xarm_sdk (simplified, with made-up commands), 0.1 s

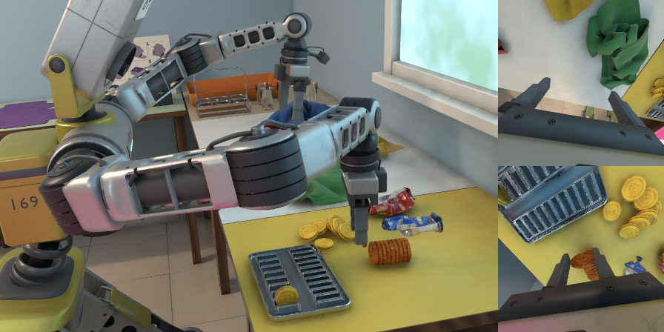R 493 -164 75, 0 0 -100, 22 98 0, 42. L 490 309 181, -14 0 -99, 4 -100 0, 110. Base. Camera 194 -941 514, 13 93 -35, 98 -17 -7
right.set_servo_cartesian([493.1, -163.8, 74.5, -179.8, 0.3, 167.2])
right.set_gripper_position(325)
left.set_servo_cartesian([490.1, 309.0, 180.6, -179.9, 8.0, 2.2])
left.set_gripper_position(850)
base.move(0.0, 0.0, 0.0)

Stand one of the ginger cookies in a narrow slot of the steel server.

right.set_servo_cartesian([475.2, -179.7, 87.0, -180.0, -0.2, 150.8])
right.set_gripper_position(302)
left.set_servo_cartesian([490.2, 309.0, 180.5, -179.9, 8.0, 2.2])
